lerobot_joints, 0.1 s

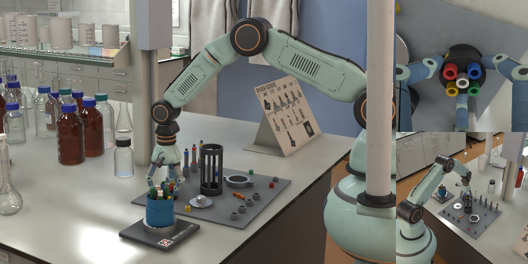R joints -10 54 79 -1 43 20, 580 107 841, -1 0 -100, 99 -16 -1, 55, tips 0 -35 146, 31 18 146, -31 18 146. Torso joints 313. Base. Camera -303 1311 1446, 52 -81 -27, -84 -54 1
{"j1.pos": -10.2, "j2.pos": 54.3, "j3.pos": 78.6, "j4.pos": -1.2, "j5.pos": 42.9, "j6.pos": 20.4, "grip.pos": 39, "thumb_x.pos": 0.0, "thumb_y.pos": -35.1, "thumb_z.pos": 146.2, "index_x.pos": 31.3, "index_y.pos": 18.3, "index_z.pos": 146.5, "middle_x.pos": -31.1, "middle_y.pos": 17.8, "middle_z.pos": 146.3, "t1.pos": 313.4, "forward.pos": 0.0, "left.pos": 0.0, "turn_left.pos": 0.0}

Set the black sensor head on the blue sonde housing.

{"j1.pos": -10.4, "j2.pos": 51.8, "j3.pos": 79.2, "j4.pos": -1.2, "j5.pos": 44.7, "j6.pos": 20.1, "grip.pos": 29, "thumb_x.pos": 0.0, "thumb_y.pos": -18.7, "thumb_z.pos": 140.8, "index_x.pos": 10.3, "index_y.pos": 5.8, "index_z.pos": 138.7, "middle_x.pos": -10.6, "middle_y.pos": 5.6, "middle_z.pos": 138.7, "t1.pos": 313.5, "forward.pos": 0.0, "left.pos": -0.2, "turn_left.pos": 0.0}
